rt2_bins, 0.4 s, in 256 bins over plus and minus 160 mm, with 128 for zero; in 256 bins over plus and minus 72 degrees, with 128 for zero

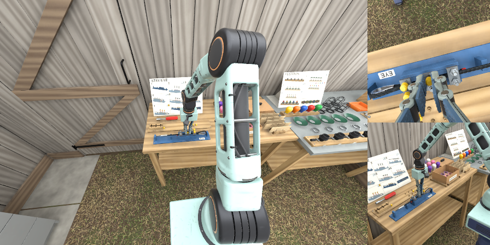R 512 39 96, 1 0 -100, 1 100 0, 12. Base. Camera 0 126 725, 68 -8 -73, -12 -99 0

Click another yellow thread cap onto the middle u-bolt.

0 128 128 126 128 128 128 255 128 128 128
